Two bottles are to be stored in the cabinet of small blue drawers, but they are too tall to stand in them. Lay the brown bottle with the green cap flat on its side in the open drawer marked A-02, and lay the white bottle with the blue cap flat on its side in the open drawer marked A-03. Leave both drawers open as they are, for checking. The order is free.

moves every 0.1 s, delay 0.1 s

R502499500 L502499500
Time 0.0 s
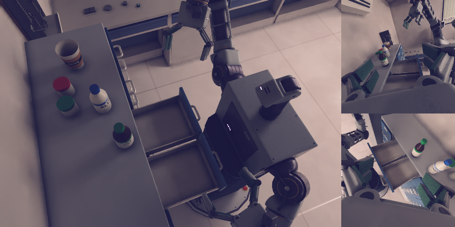C564 R509648375479574435407507537112e547672482 L532660280447507585585497553112e573753214

R499502502
R494508505499501501500
R485516509497503503500
R474525512495506506500
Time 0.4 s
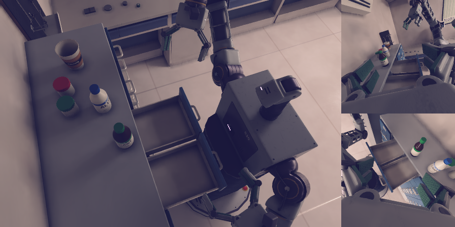C564 R505652377476572434408505539112e545678485 L532660280447507585585497553112e573753214

R467528513494508507500
R465526512494508507500
R466524510494508508500
R467522506494508508500
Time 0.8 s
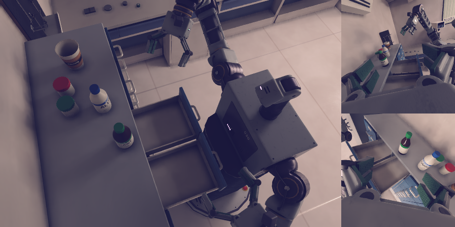C564 R491663381463563432412501548112e537693489 L532660280447507585585497553112e573753214

R468520503495507507500
R466519502494506507500
R464519502493505506500e474550488 L502499500
R462520502492504506500e482551487
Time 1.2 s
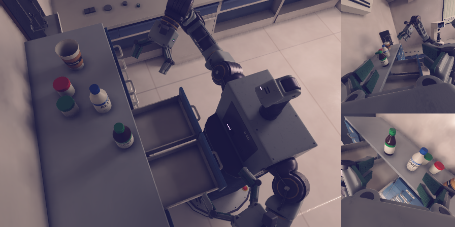C564 R474673382450550429417497556112e520722485 L532660280447507585585497553112e573753213

R459522500490503507500
R457522497489502507500
R459522494490501506500
R464519492492501504500
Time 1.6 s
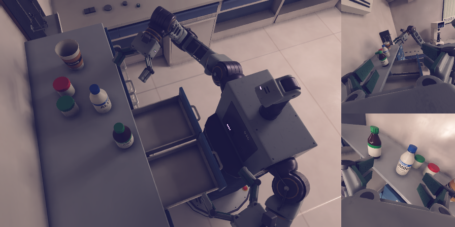C564 R455683381445533424419499558112e516744477 L532660280447508585585497553112e573753214

R473516492495502503500
R481512492
R488507494499501501500
R494503497
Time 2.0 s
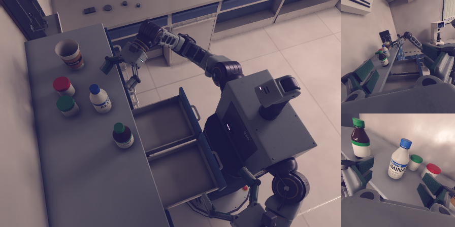C564 R445688377443528423420500559112e516748475 L532660280447507585585497553112e573753214

hold
R501500500500500500500
hold
hold
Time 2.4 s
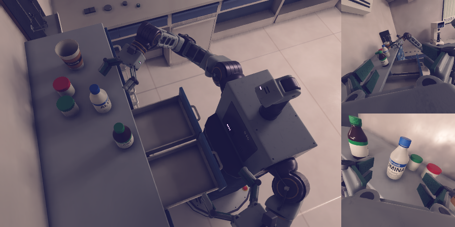C564 R445689377443528423420500559112e516749475 L532660280447507585585497553112e573753214

hold
hold
R503497501
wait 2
R501498499
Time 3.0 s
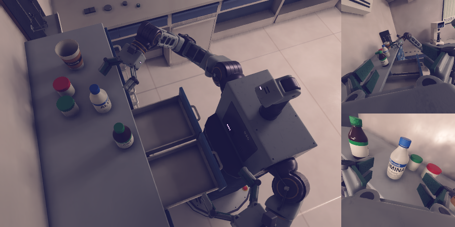C564 R445689377443528423420500559112e516749475 L532660280447507585585497553112e573753214

R498500494
R494503487
R488506479
R483508474
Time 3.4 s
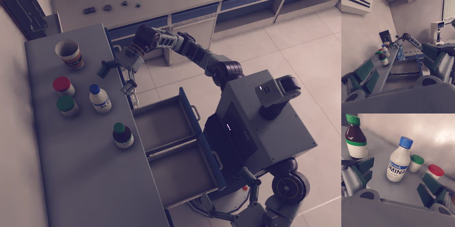C564 R441691371443528423419500559112e514744476 L532660280447507585585497553112e573753214

R483508475
R486507478
R491504484
R495502491
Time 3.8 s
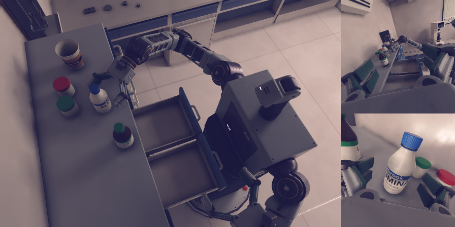C564 R434694361443528423420500559112e509739474 L532660280447507585585497553112e573753214

R499500496
hold
hold
hold
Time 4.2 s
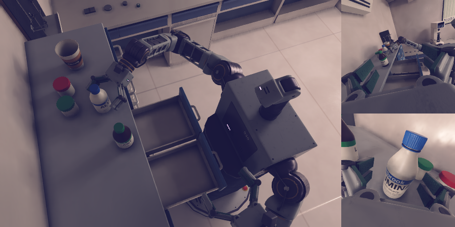C564 R434695360443528423420500559112e508739473 L532660280447507585585497553112e573753214

R501499500500500500460
R501499500500500500460
R501499500500500500460
R502498501500500500460
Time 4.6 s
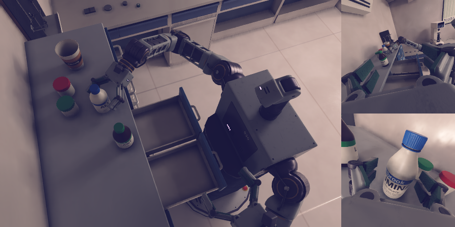C564 R434695360443528423420500559081e508739473 L532660280447507585585497553112e573753214

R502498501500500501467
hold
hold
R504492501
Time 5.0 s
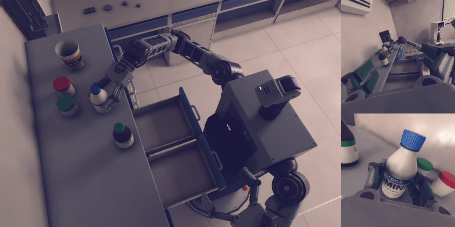C564 R434695360443528423420500559061e508739473 L532660280447507585585497553112e573753214

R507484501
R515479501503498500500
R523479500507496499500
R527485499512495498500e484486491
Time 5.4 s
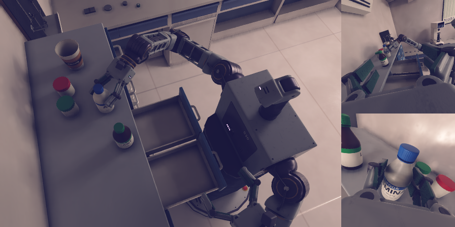C564 R439688361445532423418497557062e505735473 L532660280447507585585497553112e573753214

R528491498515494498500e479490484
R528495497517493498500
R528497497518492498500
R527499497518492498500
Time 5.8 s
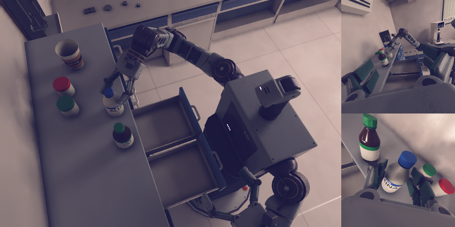C564 R449685360452549427413487548062e499731468 L532660280447507585585497553112e573753213

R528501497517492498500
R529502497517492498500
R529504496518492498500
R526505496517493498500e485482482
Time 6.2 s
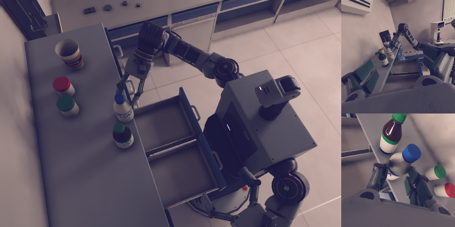C564 R463687359462570440408477531048e490722459 L532660280447507585585497553112e573753213

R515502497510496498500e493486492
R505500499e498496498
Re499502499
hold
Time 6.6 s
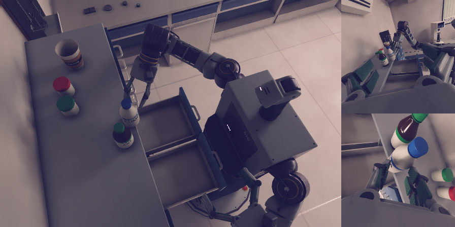C564 R466688358465576445406476525048e488718457 L532660280447507585585497553112e573753213

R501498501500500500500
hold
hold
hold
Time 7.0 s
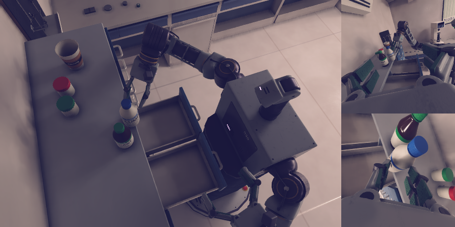C564 R466688358465576445406476525048e488718456 L532660280447507585585497553112e573753213

hold
R502499501500500500540
R502499501500500500540
R501499501500500500540
R501498501500500500540
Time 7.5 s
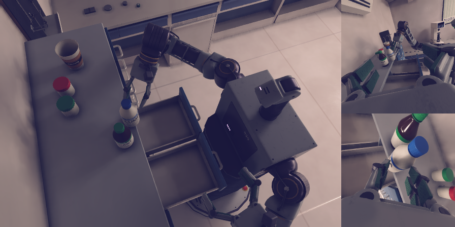C564 R466688358466576445406476525066e488718456 L532660280447507585585497553112e573753213

R501498500500500500537
hold
hold
R502499501
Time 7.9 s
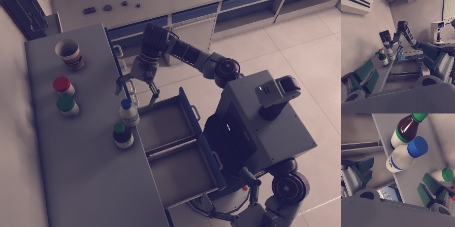C564 R466688358466576445406476525112e488718456 L532660280447507585585497553112e573753213

R502500501499500501500
R501503499496501501500
R500505497492502500500
R499506495487503500500
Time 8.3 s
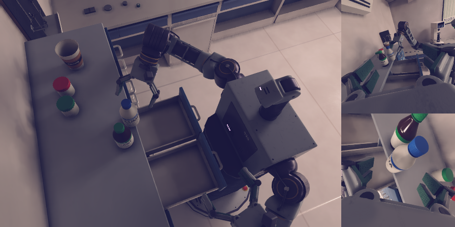C564 R466689357465574443407476527112e490721459 L532660280447507585585497553112e573753213

R498505493483504501500
R498504492481504501500
R498503491481504501500
R497502491481504501500
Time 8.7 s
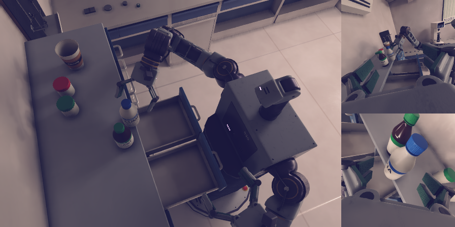C564 R465692354461557428409485538112e499727469 L532660280447507585585497553112e573753213

R496501490482504501500e526504523
R497501491483504501500e525498520
R498501492484504502500
R499503493487503501500
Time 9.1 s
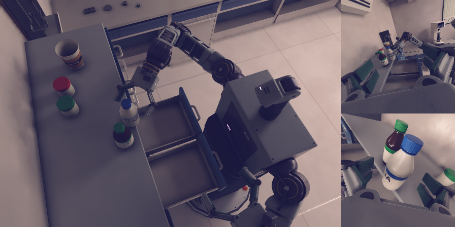C564 R463693349455536418412495546112e510728478 L532660280447507585585497553112e573753213

R499503494492501501500
R498503494496501501500
R499503495
R500501498499500500500
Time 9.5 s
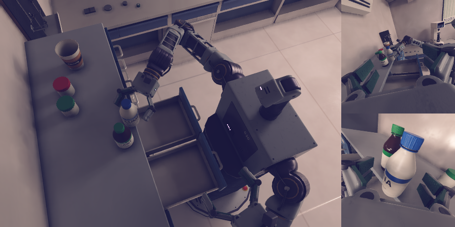C564 R462695347453527416413500549112e512729479 L532660280447507585585497553112e573753213

hold
hold
hold
hold
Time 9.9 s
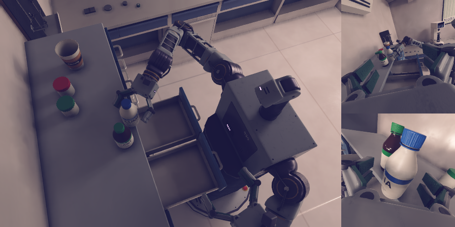C564 R462695346453527416413500549112e512729479 L532660280447507585585497553112e573753213

hold
R501499501
hold
hold
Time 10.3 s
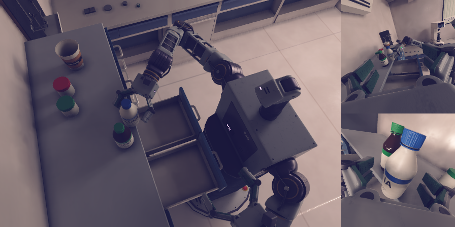C564 R461695346453527416413500549112e512729479 L532660280447507585585497553112e573753213

R502499501500500500460
R502499501500500500460
R501499501500500500460
R501499501500500500460
R502499501500500500461
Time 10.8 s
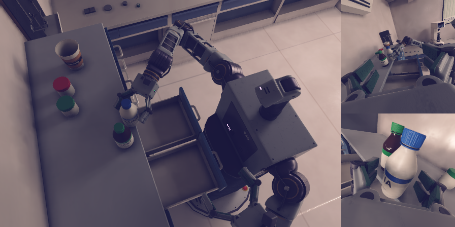C564 R461695346453527416413500549076e512729479 L532660280447507585585497553112e573753213

hold
R502498501
R503492502
R505485504
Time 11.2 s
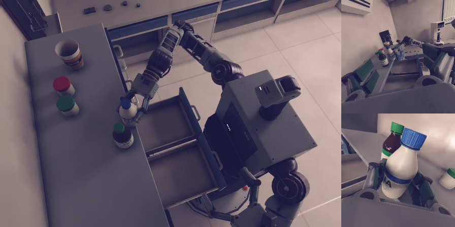C564 R461695346453527416413500549060e512729479 L532660280447507585585497553112e573753213

R509482507502501498500
R514484510505502494500
R518490511507504490500e484497489
R519496510508505488500e480498485
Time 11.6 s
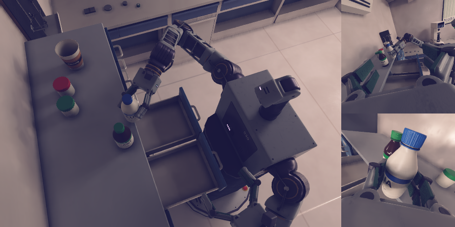C564 R465689350453534419414503551060e508727477 L532660280447507585585497553112e573753213

R519500509510505487500
R519503508511505486500
R520505507511505485500
R521506505511505485500
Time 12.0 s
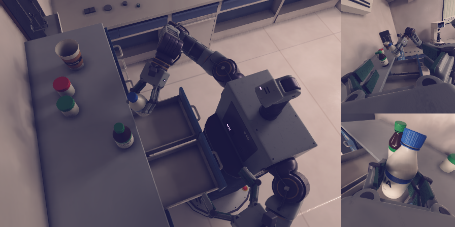C564 R473690354456555429420512559060e499723469 L532660280447507585585497553112e573753214

R522506504511505485500
R522507503511506485500
R521508502511506485500
R520509501511505485500e486482483 Le499501501
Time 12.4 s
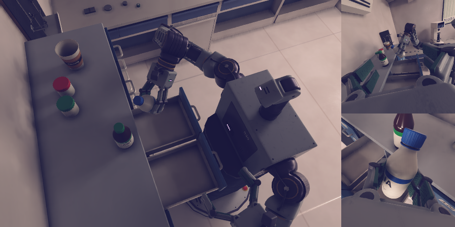C564 R481694355464573442427517566060e492719462 L532660280447507585585497553112e573753213

R519510499511505485500e493477490
R518511499511505485500e496476493
R517513499511506485500e495481491
R514514498510506486500e495485490
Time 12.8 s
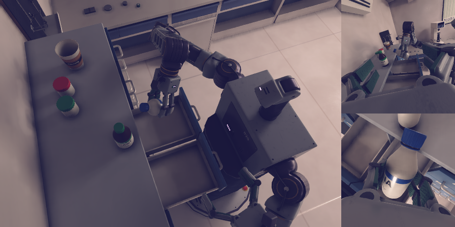C564 R490700355481590461439520577060e488708456 L532660280447507585585497553112e573753213

R512517498510505486500e495490491
R509517499510505485500e496491492
R507517499511505485500e495492490
R506518500511505486500e495495491
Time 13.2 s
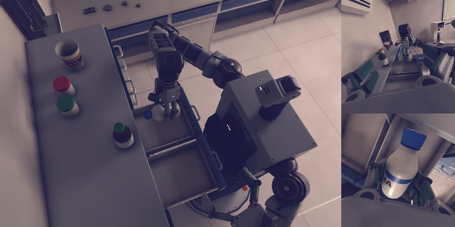C564 R494708354499597477451519585060e486704452 L532660280447507585585497553112e573753214

R505518500510505486500e496496492
R504518501510506486500e496498492
R504518501509505487500e495502491
R503518501508504490500e494507491
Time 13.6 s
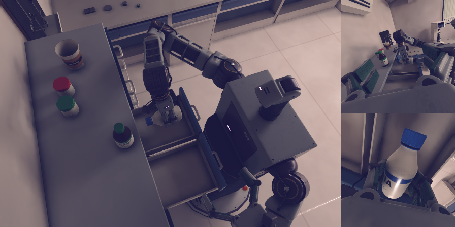C564 R495716354517598491460515591060e485703450 L532660280447507585585497553112e573753214

R502519501506503493500e496508496
R502521501503501496500e498511500
R502517501e500509503
R501512501
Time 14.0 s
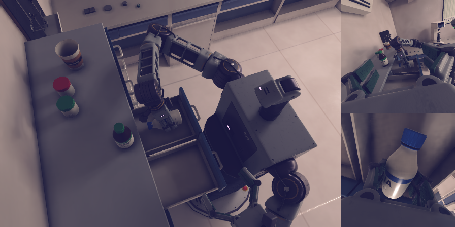C564 R496726354528596499466511593060e484706448 L532660280447507585585497553112e573753214

R501507501
R501505501
R501503501
hold
